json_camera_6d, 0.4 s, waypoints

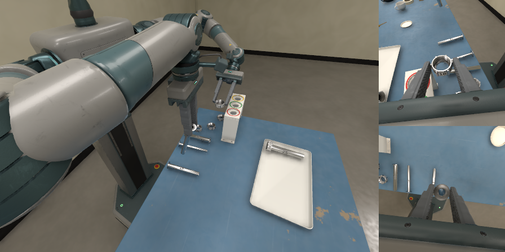R 5 2 521, 8 74 66, -36 64 -68, 36. L 152 -121 829, -36 92 -17, -89 -29 36, 51. Base. Camera 690, -4 -74 -68
{"right": {"position": [0.005, 0.002, 0.521], "rotation": [0.929, 0.184, -0.320, -0.360, 0.641, -0.677], "gripper": 0.036}, "left": {"position": [0.152, -0.121, 0.829], "rotation": [-0.284, -0.277, -0.918, -0.888, -0.285, 0.361], "gripper": 0.051}, "base": [0.000, 0.000, 0.000]}

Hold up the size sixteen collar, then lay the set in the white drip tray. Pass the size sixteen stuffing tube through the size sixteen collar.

{"right": {"position": [0.115, -0.111, 0.538], "rotation": [0.907, 0.162, -0.389, -0.398, 0.635, -0.662], "gripper": 0.034}, "left": {"position": [0.177, -0.031, 0.724], "rotation": [-0.313, -0.289, -0.905, -0.860, -0.317, 0.399], "gripper": 0.041}, "base": [0.000, 0.000, 0.000]}
